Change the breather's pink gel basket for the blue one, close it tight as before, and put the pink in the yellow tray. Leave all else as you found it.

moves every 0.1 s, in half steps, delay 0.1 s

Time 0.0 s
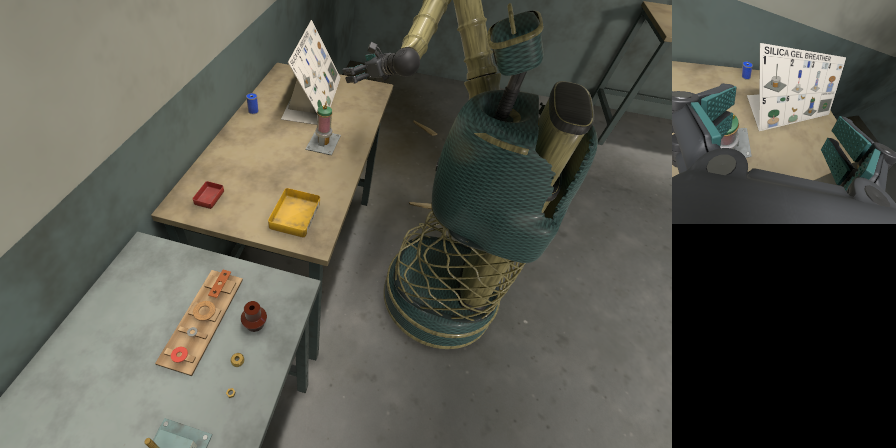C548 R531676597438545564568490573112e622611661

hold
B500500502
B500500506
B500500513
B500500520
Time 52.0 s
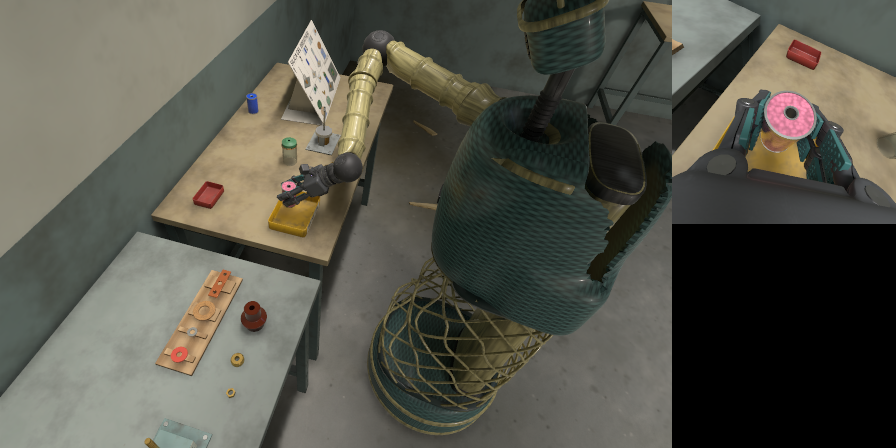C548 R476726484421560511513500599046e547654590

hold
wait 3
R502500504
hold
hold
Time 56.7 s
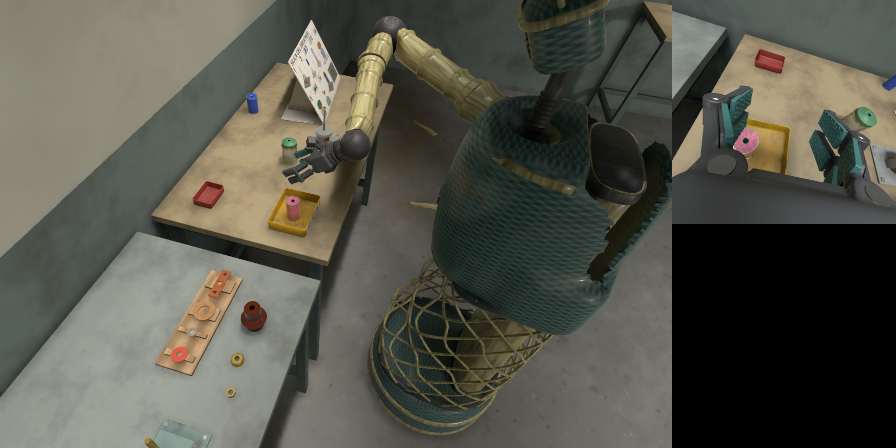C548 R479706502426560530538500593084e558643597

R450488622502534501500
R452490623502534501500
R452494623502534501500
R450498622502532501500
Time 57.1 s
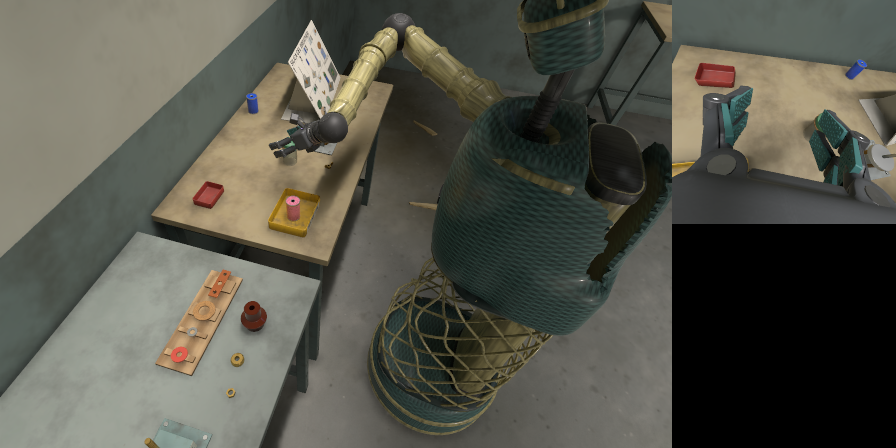C548 R468704528435559548560500580084e566643602

R450500622502532501500
R450500622502532501500
R450502622502530501500e504514505
R451506620502530501500e501520506
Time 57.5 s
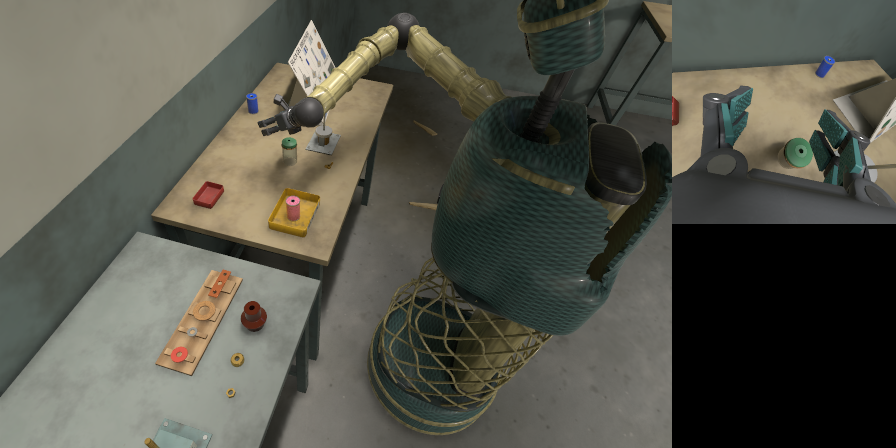C548 R457704554449559562577500564084e568644604

R451510620502530501500e492516497
R450512622502528501500e487516494
R449514619502528501500e484516492
R449516619503528502500
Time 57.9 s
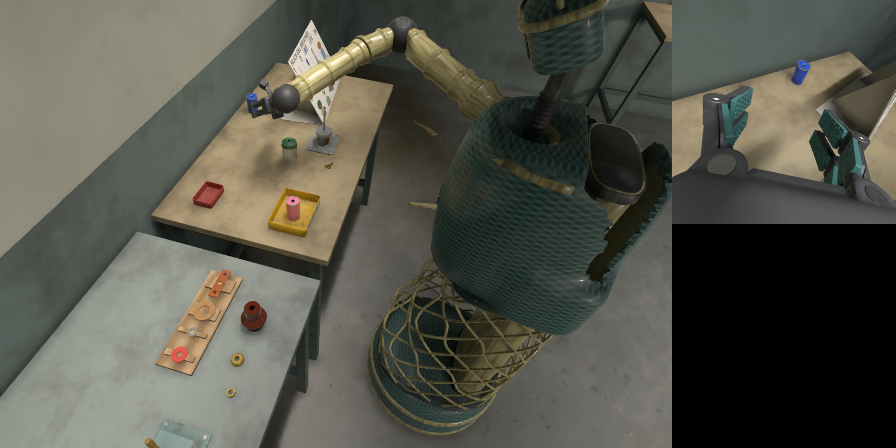C548 R446706580463559572589499546084e566648603

R450520617503526502500
R450522617502524501500
R454526615502522501500
R460534605503518502500
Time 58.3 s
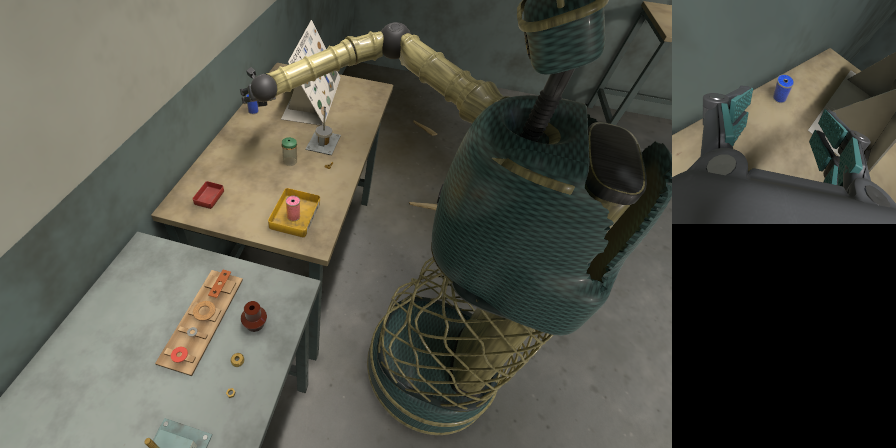C548 R435710606478558578596499527084e558652599

R468542593503514502500
R475548578502508501500
R480546563502504501500
R489538545
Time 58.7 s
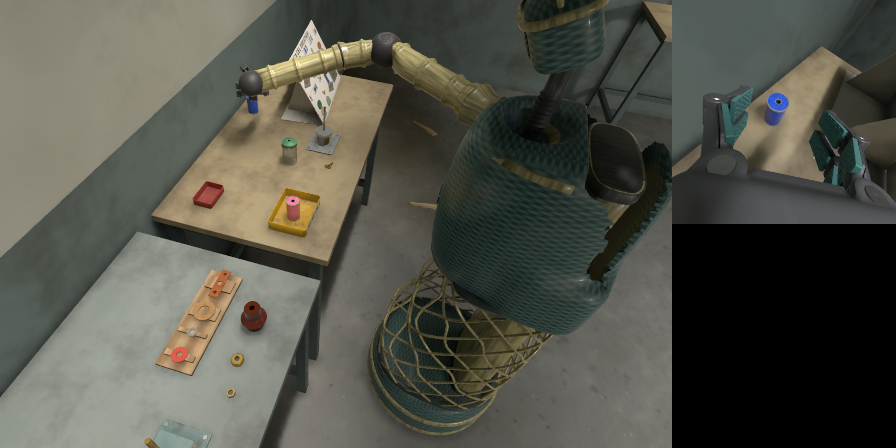C548 R428719625486558580598499518084e553659595

R492526528
R497514512
hold
hold
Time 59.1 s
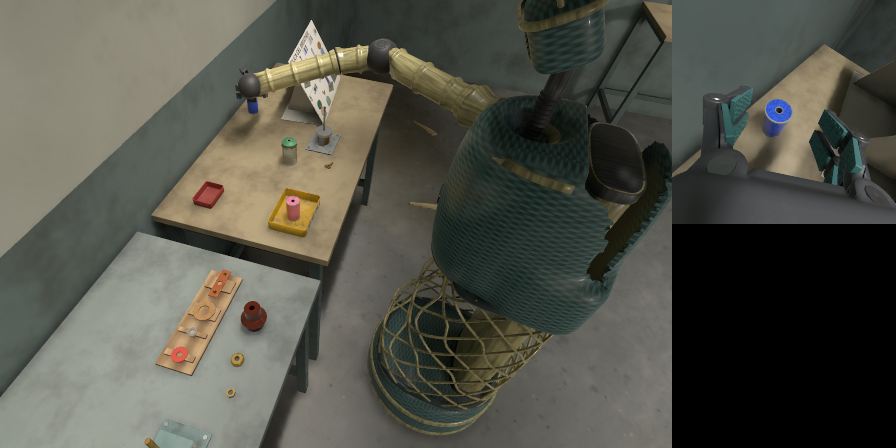C548 R427724631486557581598500517085e552662594

hold
hold
R500500500
R501504503500500500488
R499512506
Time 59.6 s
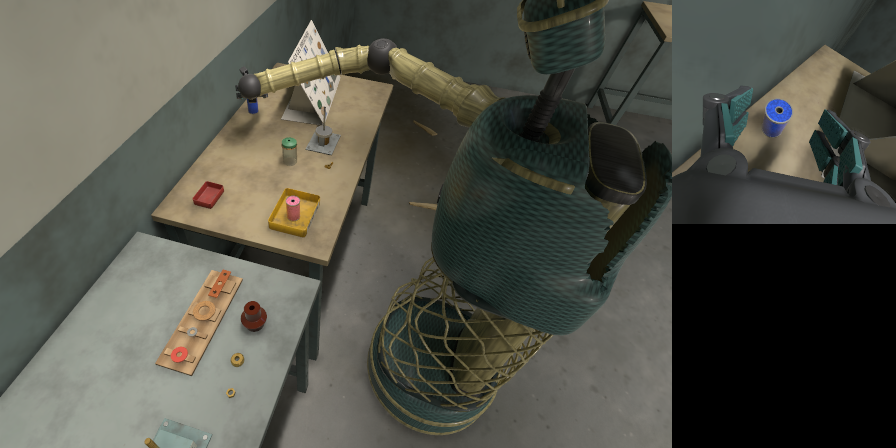C548 R427724631485557581598500518084e552662594

R497526512
R493542522
R492554528
R489560529
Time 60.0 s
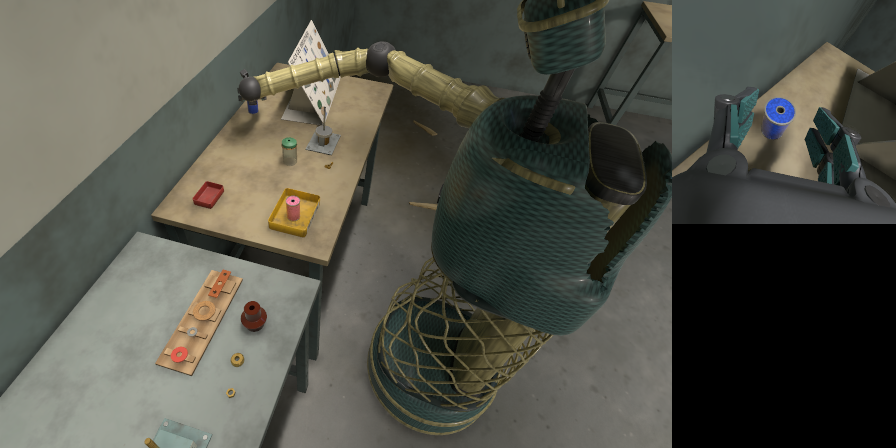C548 R425731635486557581598500517072e550667592

R492552528
R493542522
R497528517
R499520509
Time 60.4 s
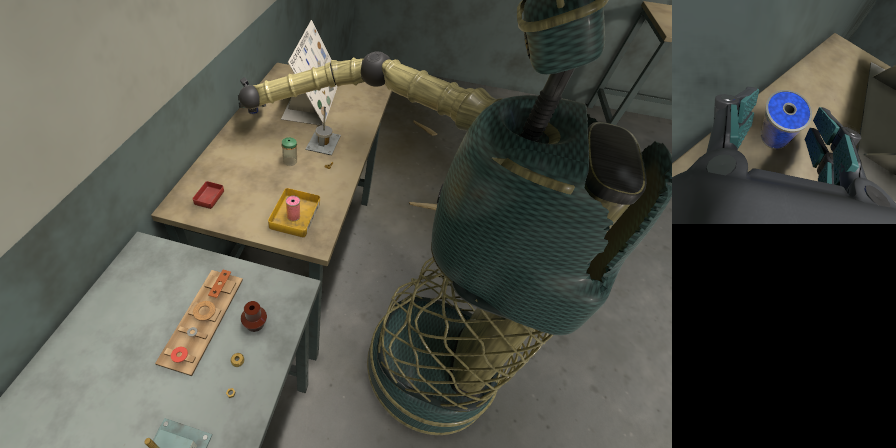C548 R424742640486557581598500517072e547673589

R499510506
R499504502
hold
R498498496500500500470
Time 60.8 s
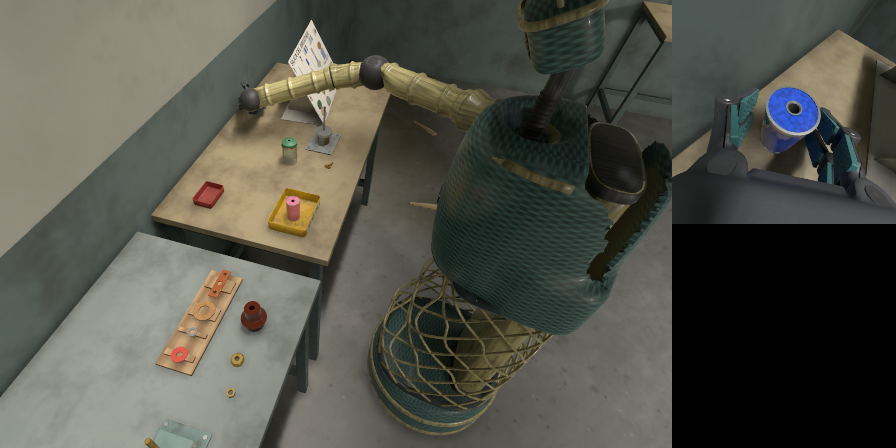C548 R423745642486557581598500518073e547674589

hold
R501500498
hold
hold
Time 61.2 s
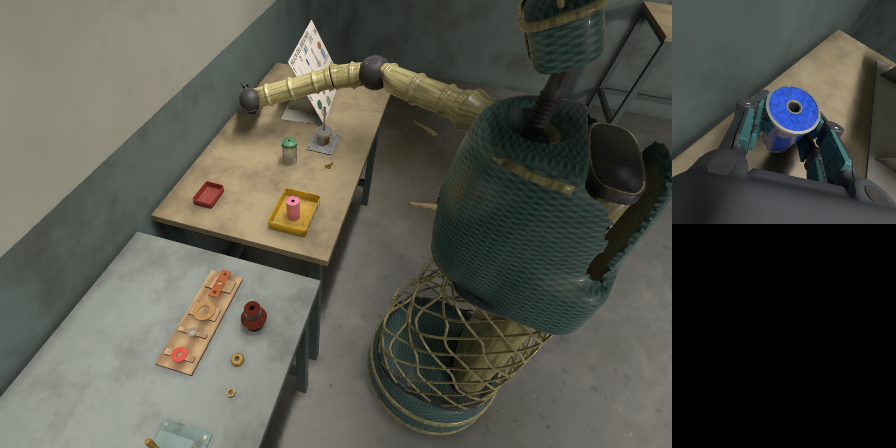C548 R423744641486557581598500518046e547674589

hold
R500488500500500500495
R501472494
R507452474e515476517
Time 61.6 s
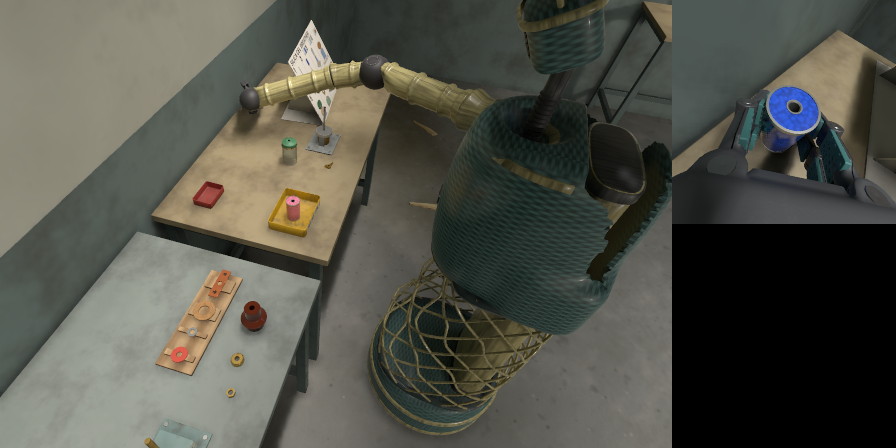C548 R423742641486557581598500518046e547672590

R513440449
R525432430500496500500
R534426420500492500500
R546428418498488499500
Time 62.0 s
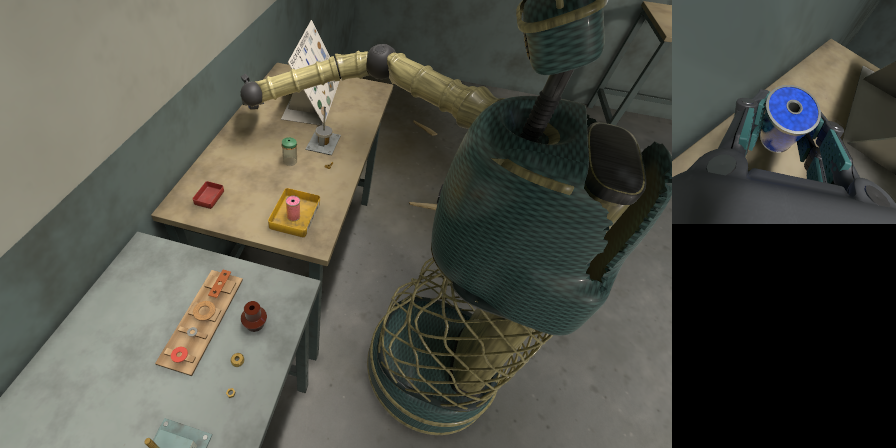C548 R428728628482557580598501521046e555663596

R554430418498484499500
R562434423500482500500
R569436427501480498500
R576438432499476497500
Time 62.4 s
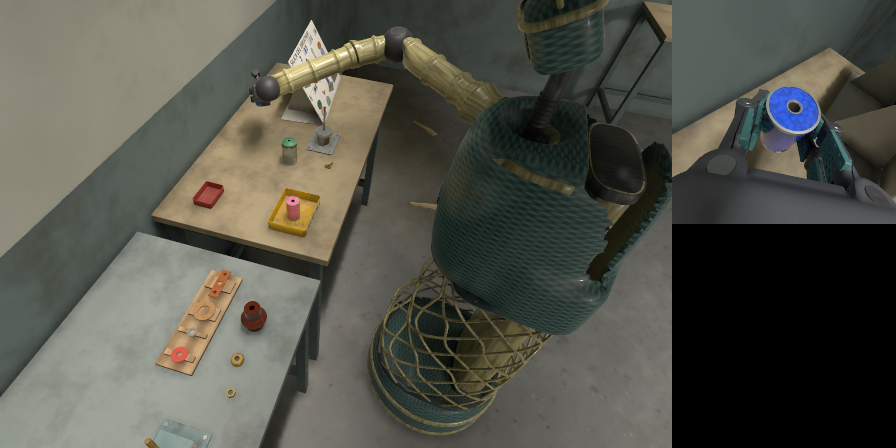C548 R442714611471557577594501535046e569652606

R581442435498474499500e592468546
R588444442498474499500e599478545
R592448447498472499500
R597452454500468500500
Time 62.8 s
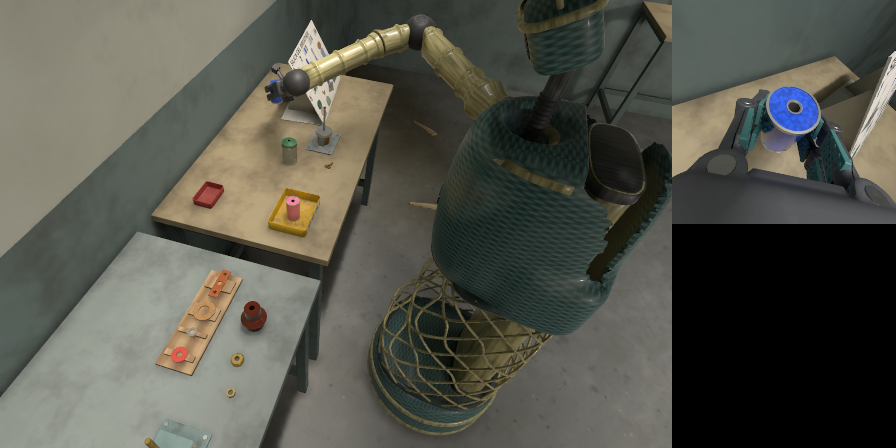C548 R460702599456557569585501553046e590646616

R601456459500466500500
R607460468498466499500
R609468476499464497500
R609486481501466498500
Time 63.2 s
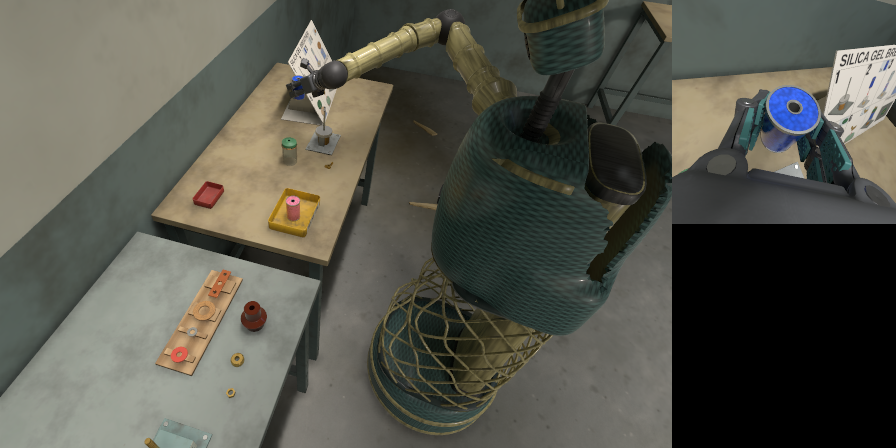C548 R483693592440557556568500573046e619646623

R604502485500472500500
R582520490498482499500
R555532494498492499500
R527534498
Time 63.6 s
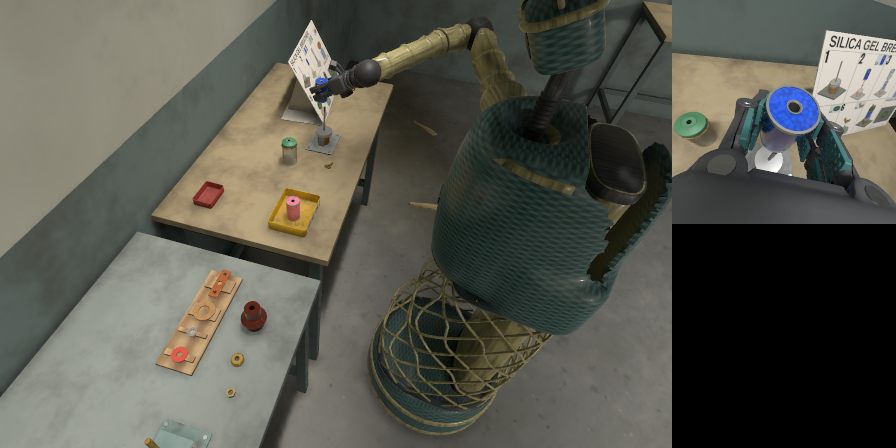C548 R501697590433557547557500582046e642652625

R510526499
R503514499
hold
hold
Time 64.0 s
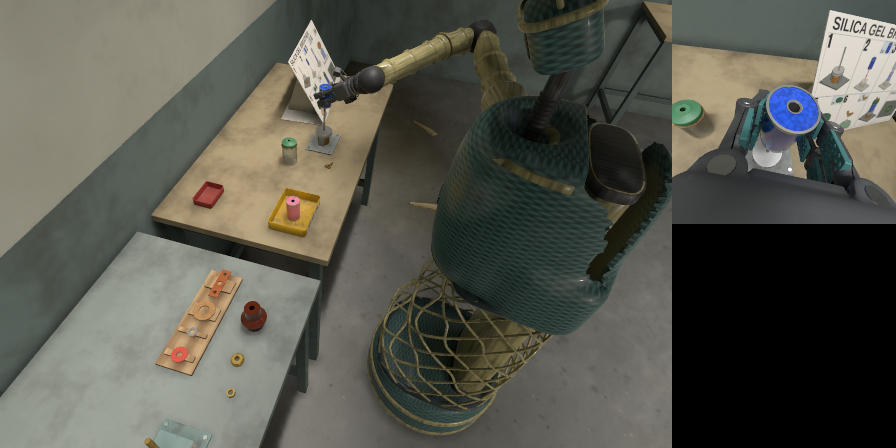C548 R502700590433557547557500582046e644653625

hold
R497498498
hold
R498502496
R499504497
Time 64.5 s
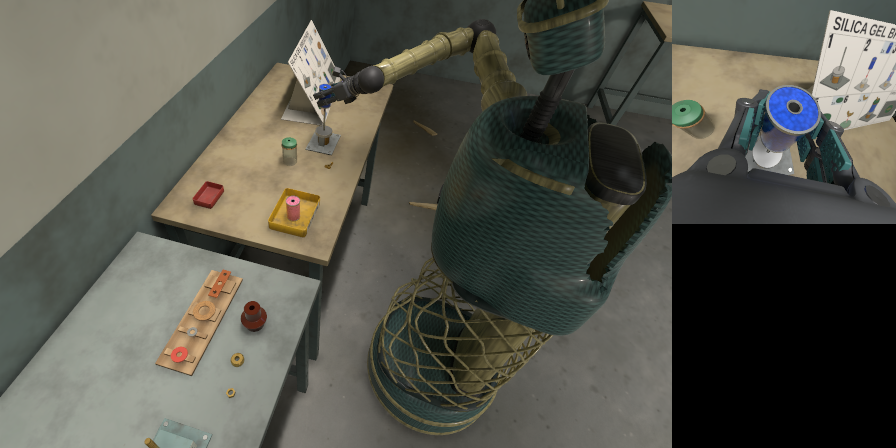C548 R502700590433558547557500582046e643653625

R501506498
R501506498
R501506498
R498506499
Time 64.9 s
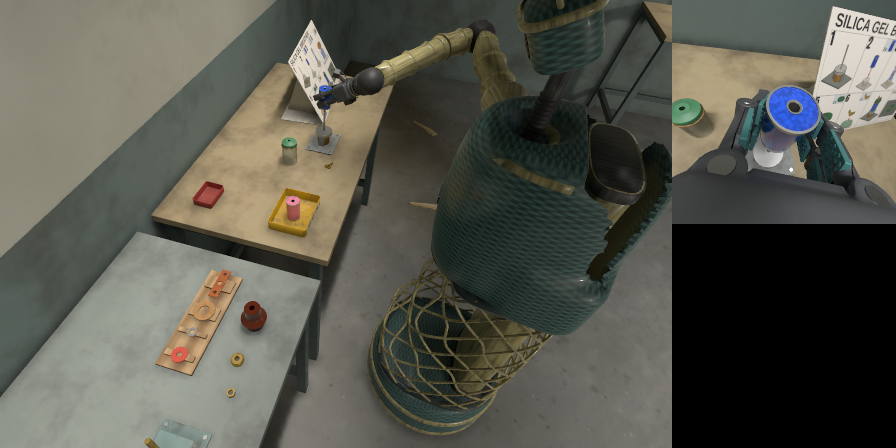C548 R502702590433558547557500582046e643654625

hold
hold
hold
R501510498
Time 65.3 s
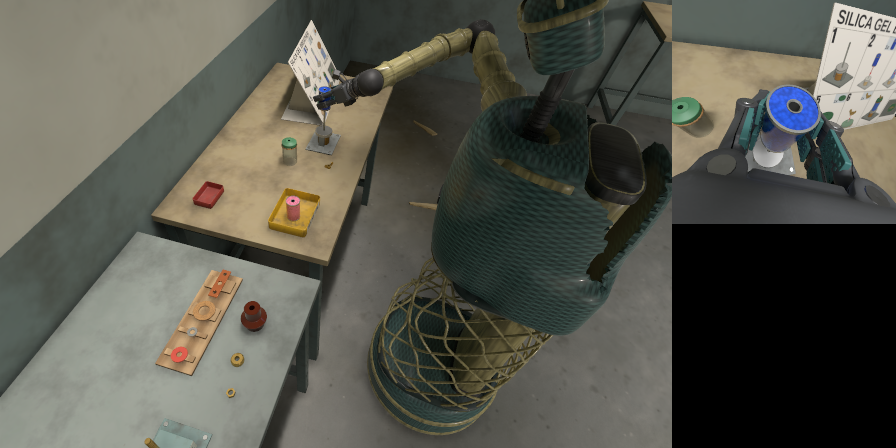C548 R502703590433558547557500582046e642654625

R501524498e497516501
R499546497
R498562499
R500570500
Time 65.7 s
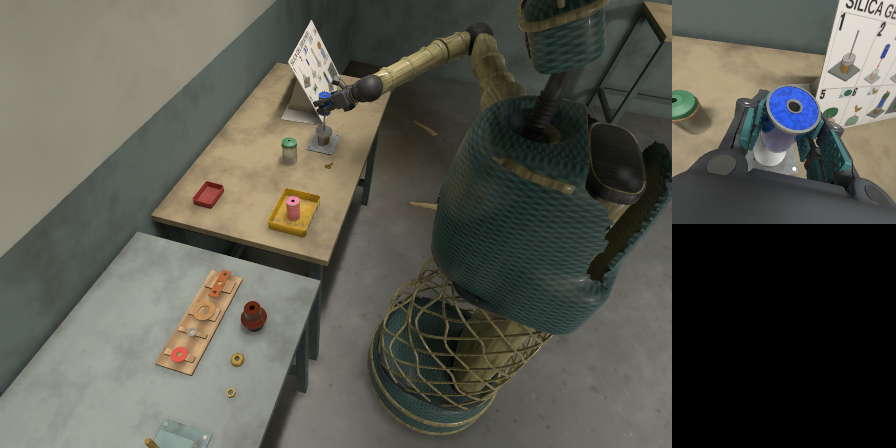C548 R501712590433558547557500582046e641657626

R501572498
R501564498
R499552497
R501534498
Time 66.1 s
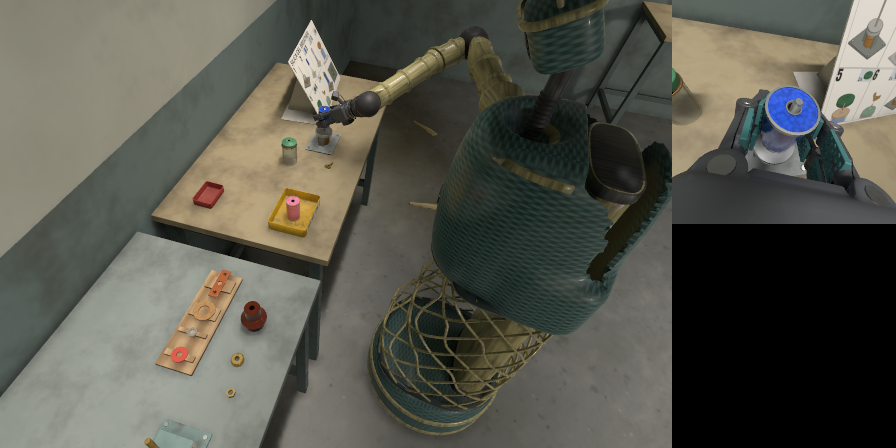C548 R501726590433557547557500582046e638660626

R501518498
R503508499
hold
R501502498
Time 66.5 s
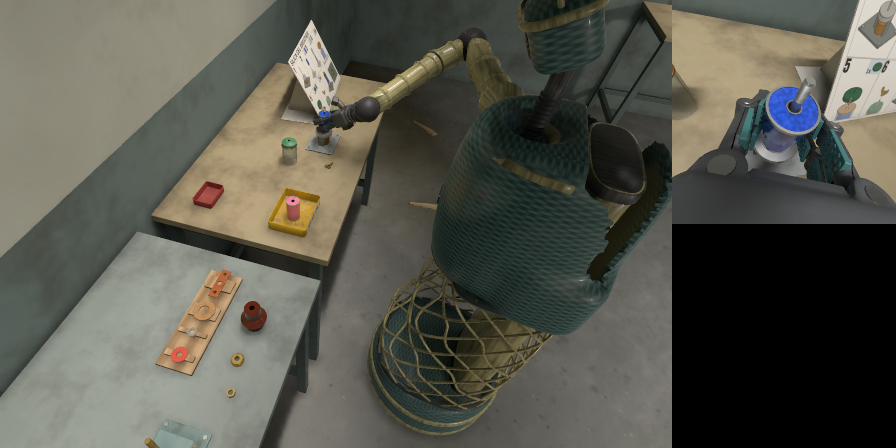C548 R502728590433557547557501582046e638661626

hold
R499502497500500500530
hold
R500500500
R500496500
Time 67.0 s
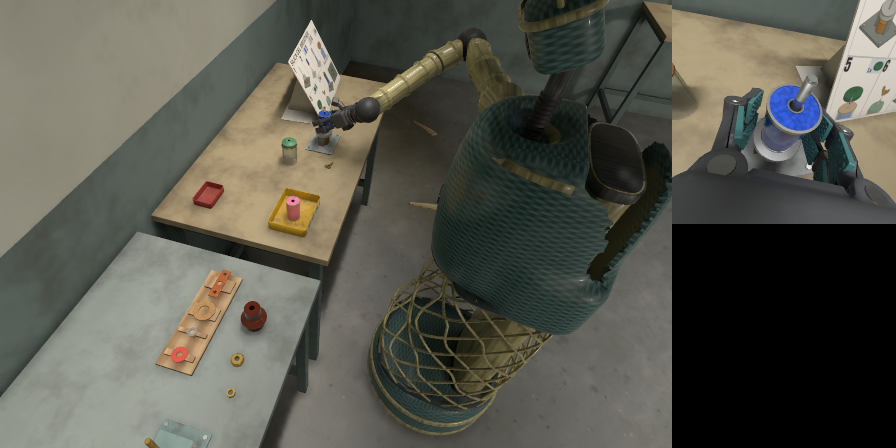C548 R502729590433557547557501582077e638661626

R499494497
R499496497
hold
hold
R509492494
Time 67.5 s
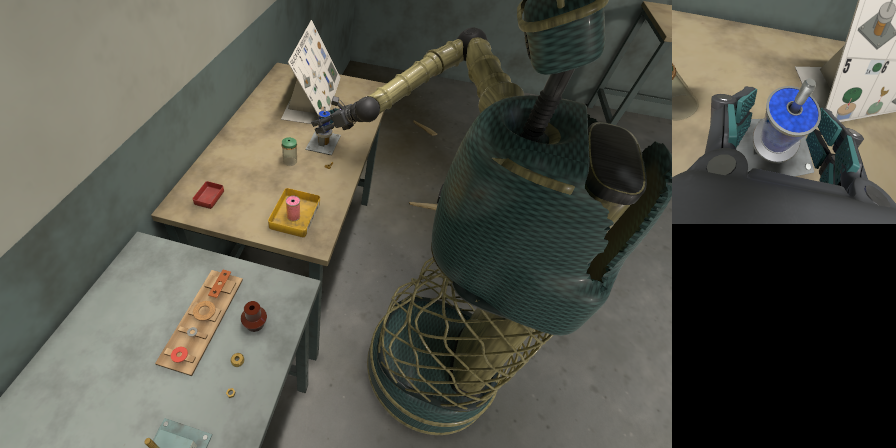C548 R502728590433557547557501582076e638661626

R521484485
R541468469500498500500
R555454454500496500512
R556442436500496500500
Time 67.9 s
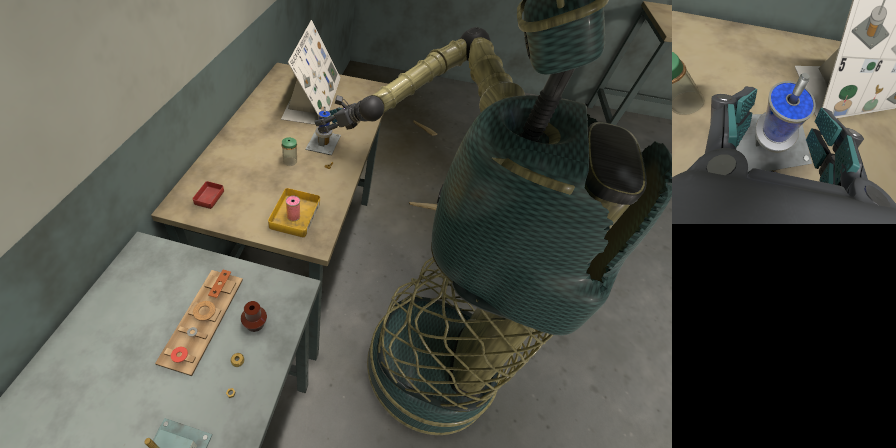C548 R508723585432557546557501582076e645660626

R540442421501492498500
R479466423501486498500
R417496432499482497500e393484502
R385512438499482497500
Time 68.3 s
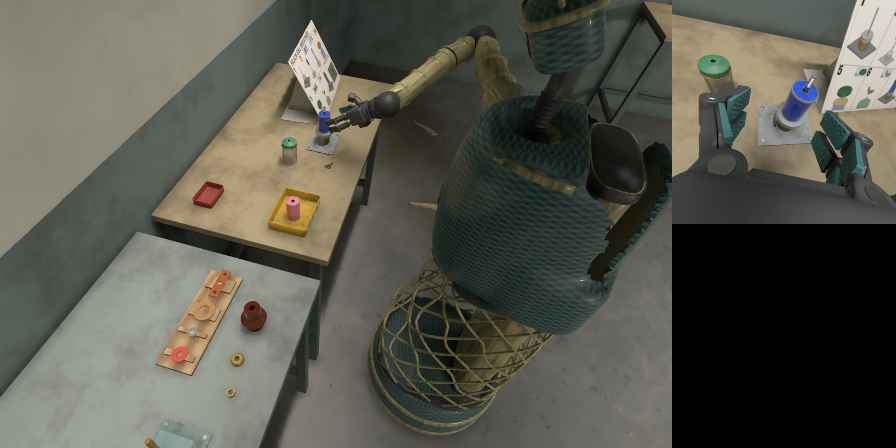C548 R510714570429558541550500587088e635657626

R385514438498482499500
R398508444498482499500
R415508451500484500500
R437508465500490500500
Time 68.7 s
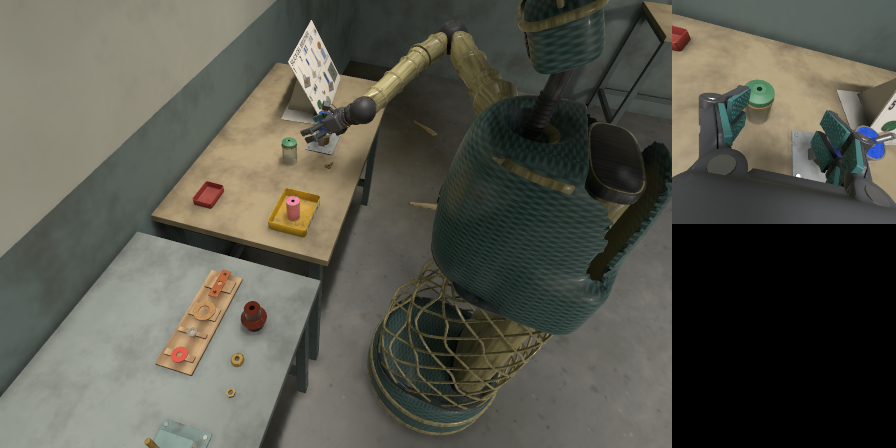C548 R487717558426559531539500592088e611654623

R460504477500494500500
R483500489
hold
hold
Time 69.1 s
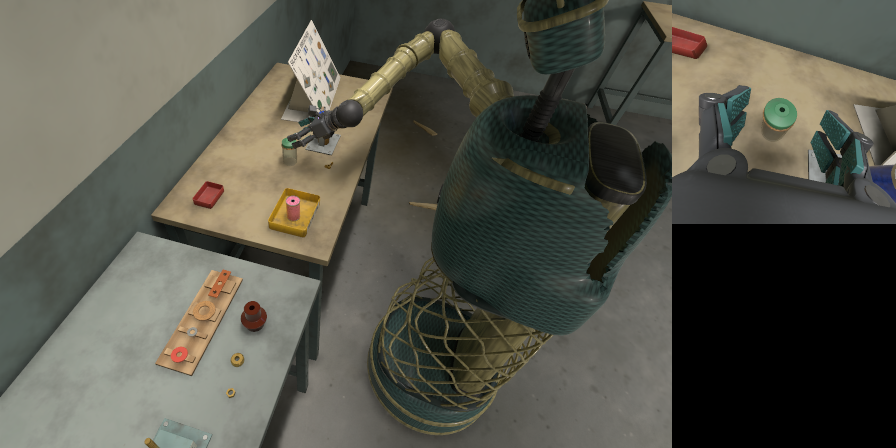C548 R480718554425559529535500594088e605653621

hold
hold
hold
R502500501
R502500501
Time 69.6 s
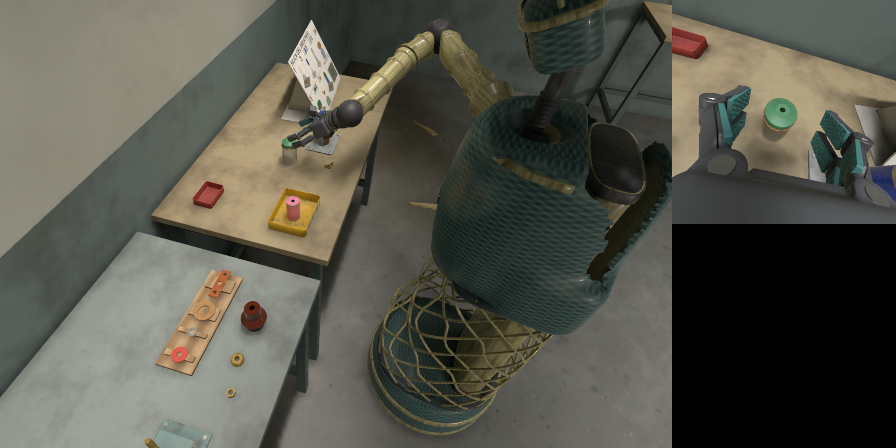C548 R480718554424559528535500594088e605653622

hold
hold
R496510500500500500494
R489524503
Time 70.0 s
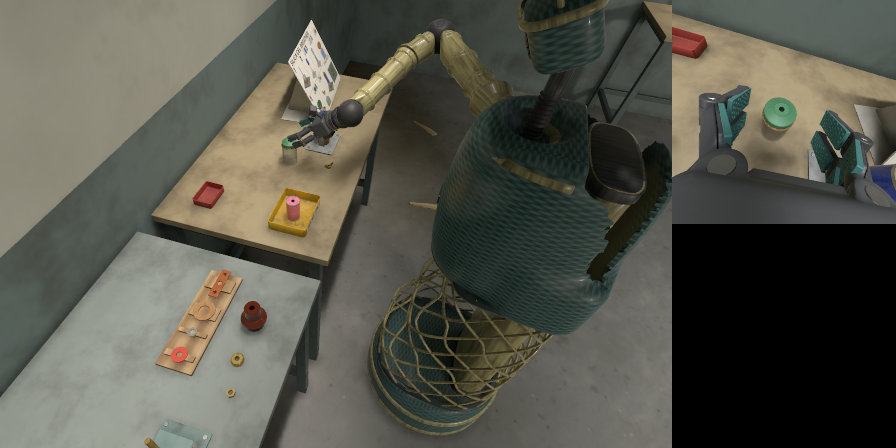C548 R480718554424559528535500594088e605654621

R481546507
R475562510
R471572508
R470572510e474540496
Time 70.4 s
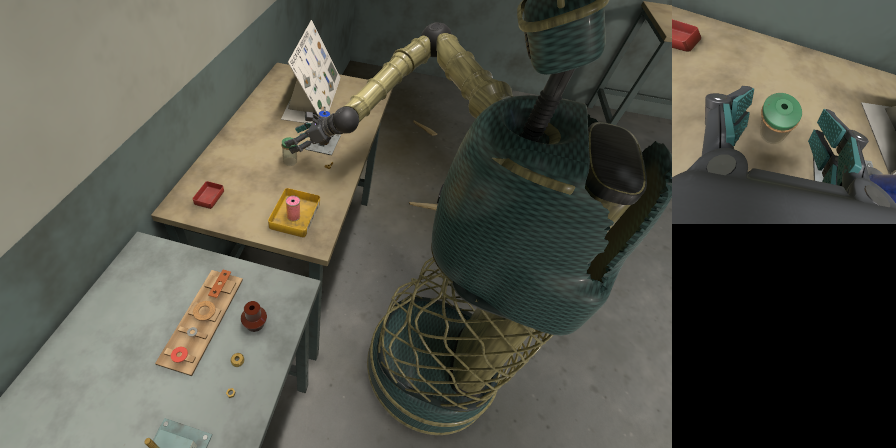C548 R476729556425559528535500594082e600659620

R476562508
R481548507
R486536503
R490522501
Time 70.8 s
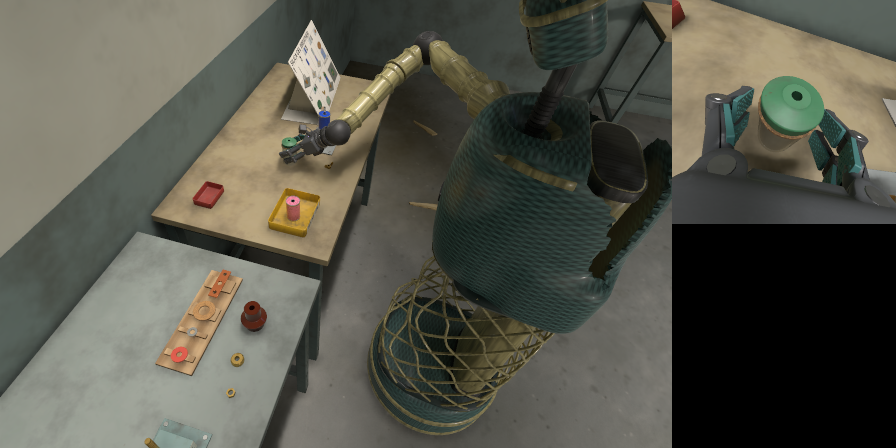C548 R471742558425559528535500594082e596665619

R494510499
R498502499
hold
R501498498500498500468
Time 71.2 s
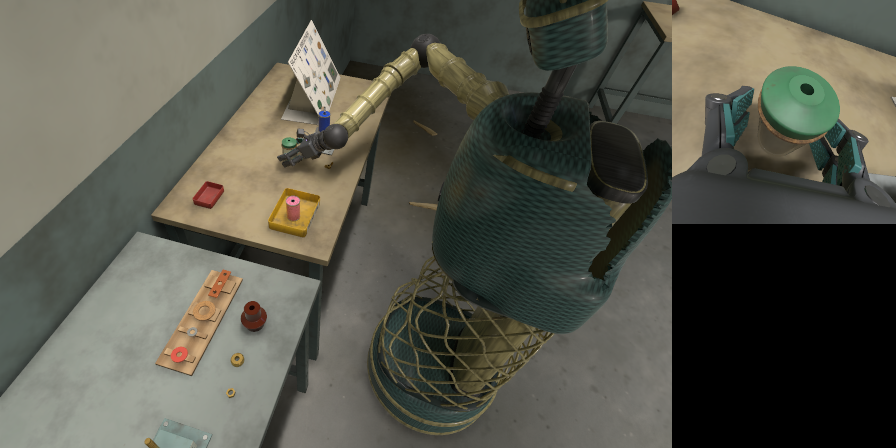C548 R469744558424559528535500594082e595666619

hold
R500500500500500500500
hold
R500500500
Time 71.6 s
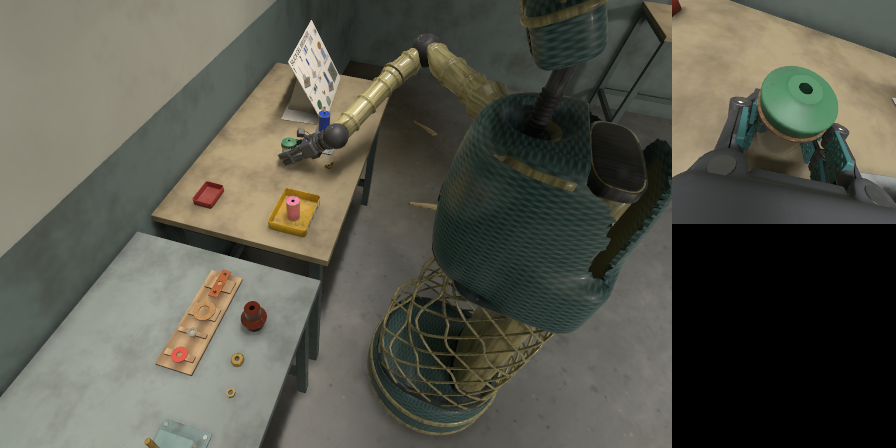C548 R470744557424559528534500594055e595666619

hold
R500500500500500500494
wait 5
R500490500
R500478500
R500456500
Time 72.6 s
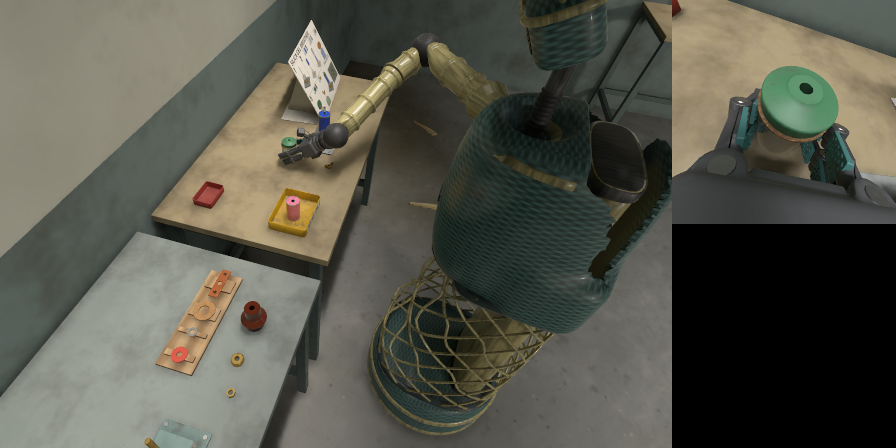C548 R470742558424559528534500594055e596665619

R502436501
R508418505500502500500
R515406514500504500500
R526406523500506500500
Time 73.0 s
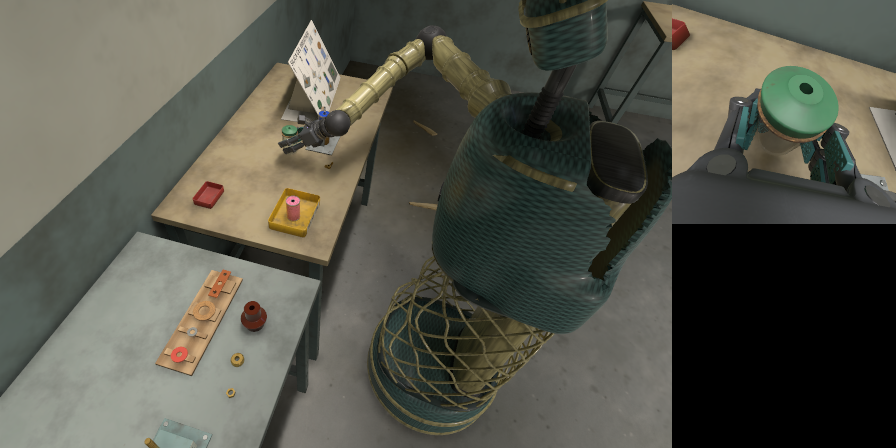C548 R471726559424559529536500593055e601656621

R534408533500508500500
R543416541500510500500
R550422548500512500500
R556432554500514500500e581488513
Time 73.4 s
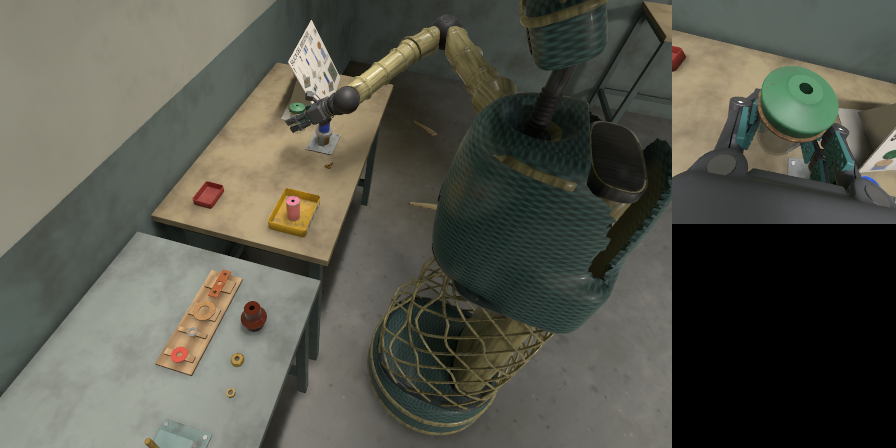C548 R480708568427559534542500591055e615649623

R560440559500514500500e584496510
R566456565500516500500e585506508
R570470570500516500500
R567492566500516500500
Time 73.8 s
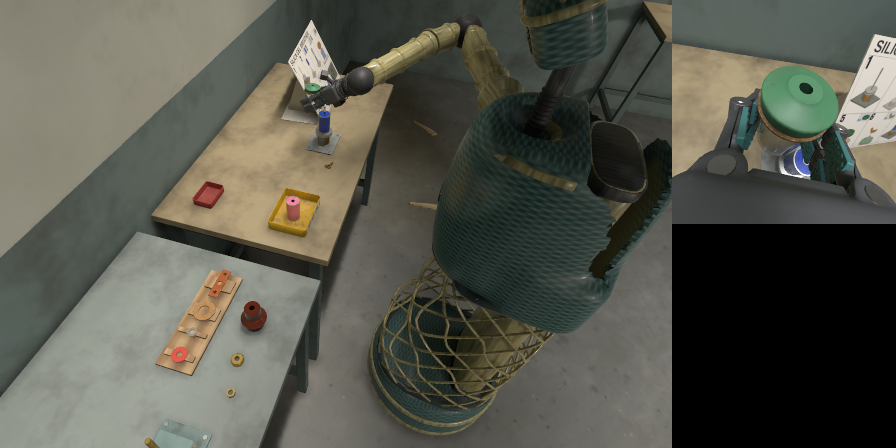C548 R494698582431559541552501586055e634649625

R558510555501514498500
R532532532
R510548511
R500544500502502501500
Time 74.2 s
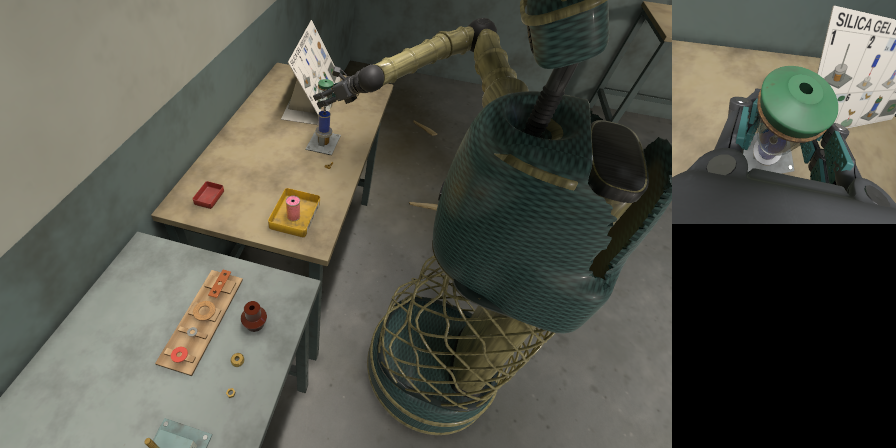C548 R502705590434559546557500582055e643653626

R499530497
R499512497500500500500
hold
hold
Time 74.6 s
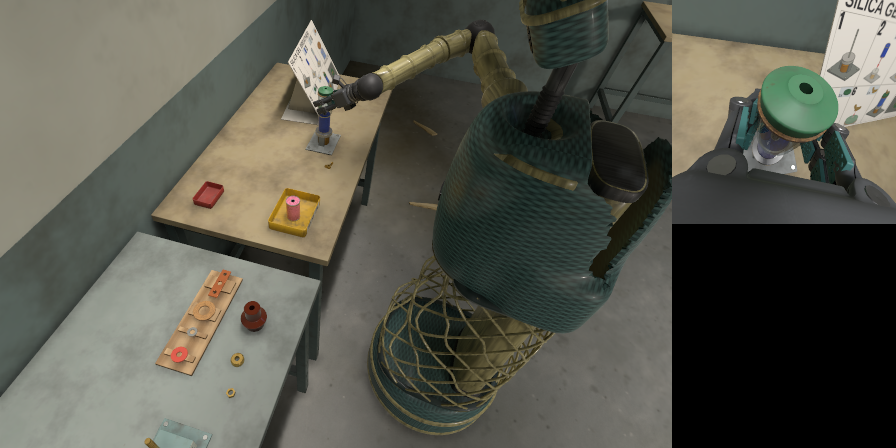C548 R502708590434559546557500582055e642654626

R499498497
hold
R498498496
hold
R499498497
hold
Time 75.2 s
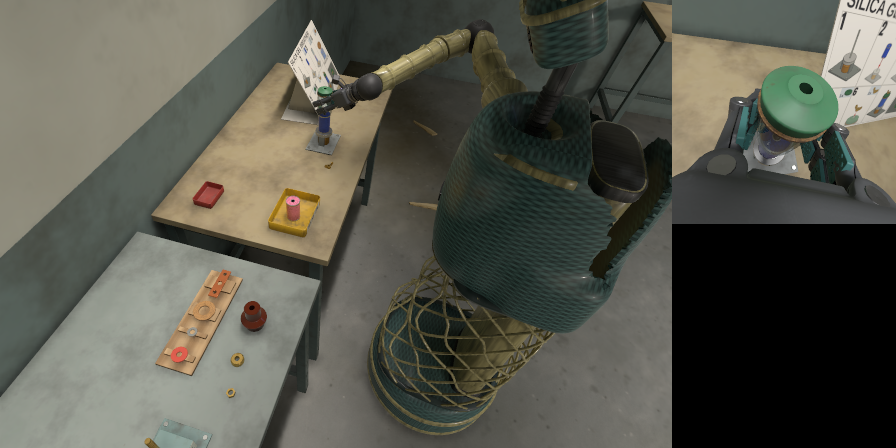C548 R502708590434559546557500582055e641654626

hold
R501500498
R503504499
R503508499
R501508498
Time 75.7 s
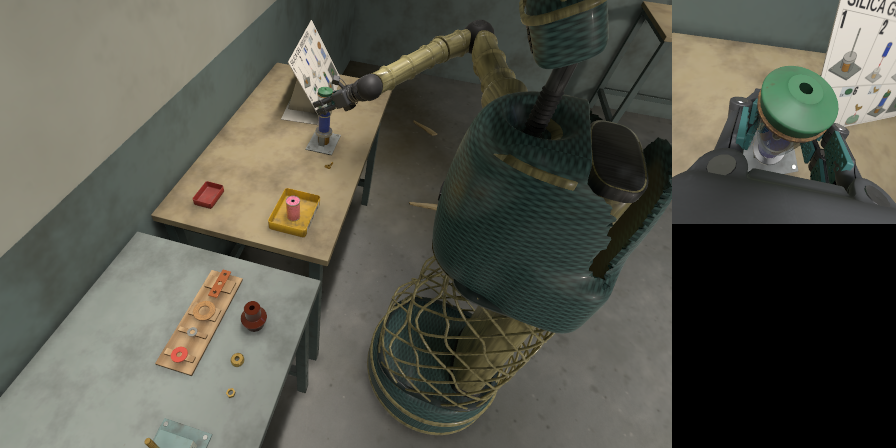C548 R502709590434559546557500582055e642654626

R499508497
R499506497
R501504498
hold
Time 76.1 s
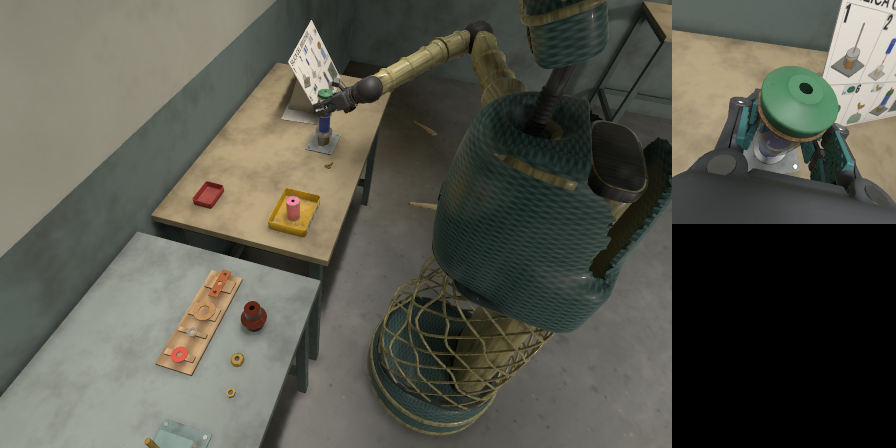C548 R502711590434559546557500582055e641654626

hold
hold
R500512500e498512499
R500526500e496514500
R500538500e493514500
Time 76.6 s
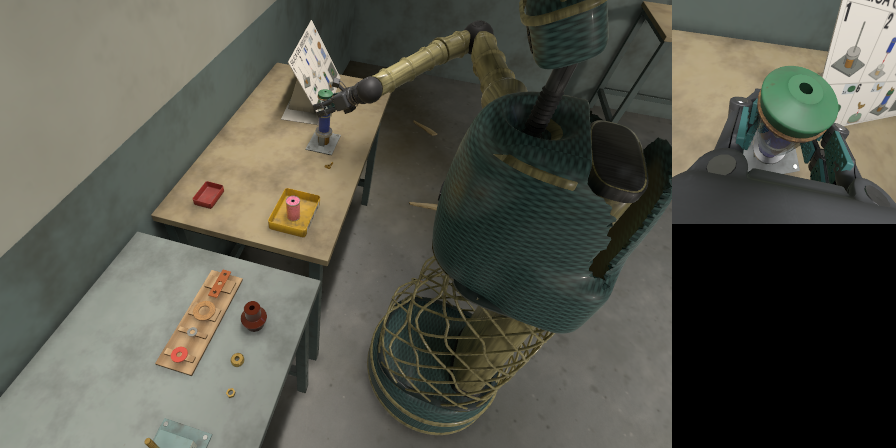C548 R502713590434559546557500582055e641656626

R499542497e490512501
R502538497
R501526498
R500516500
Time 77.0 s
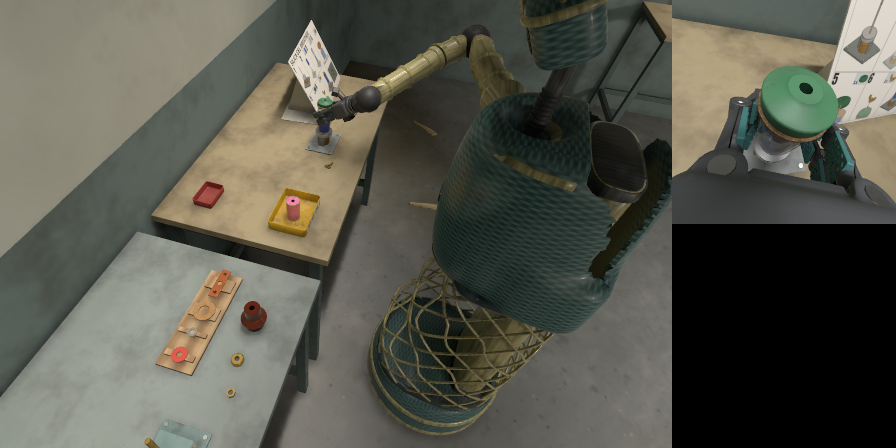C548 R502721590434559546557500582055e640658626

R498512499
R499508497
R499502497
hold
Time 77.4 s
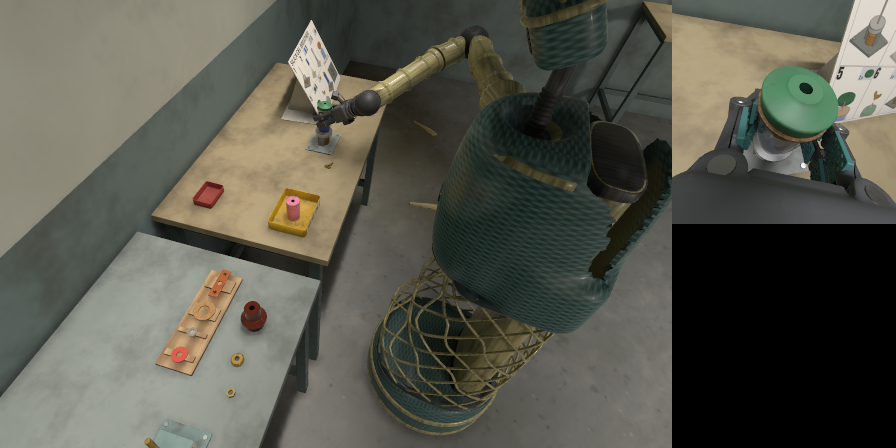C548 R502724590434559546557500582055e639659626

hold
R501504498
R499512497
R501518498
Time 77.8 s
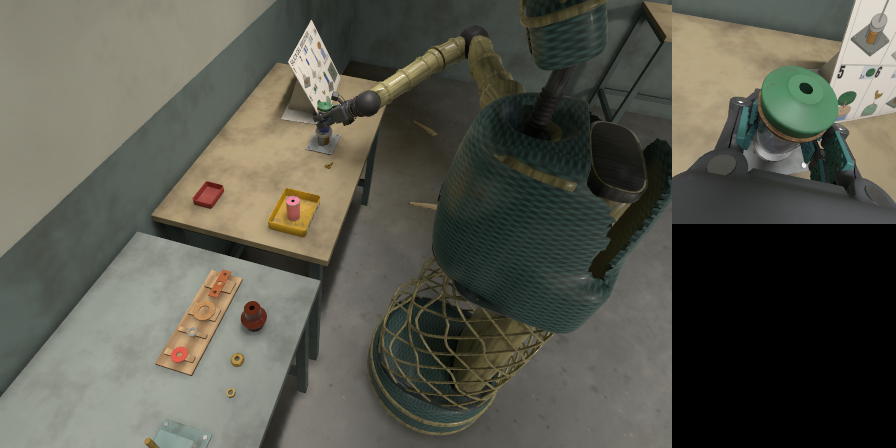C548 R502725590434559546557500582055e639659626

R503520499
R503516499
R501510498
R499506497
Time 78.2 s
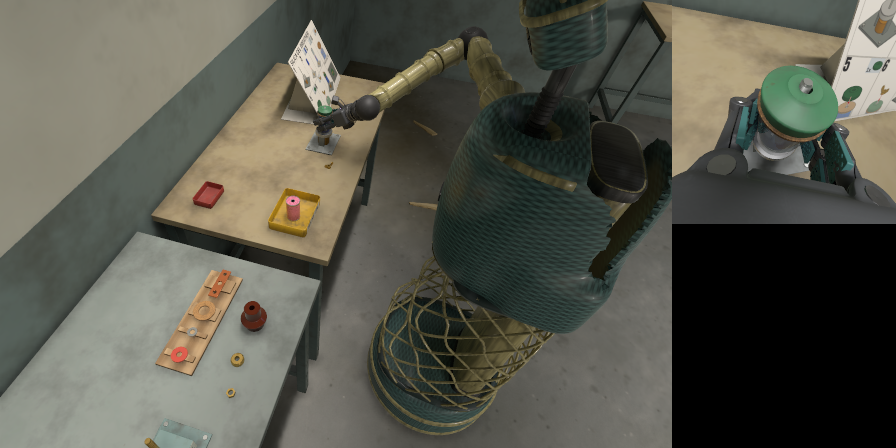C548 R502728590434559546557500582055e638660626

hold
hold
R498502499
R498502499500500500531
hold
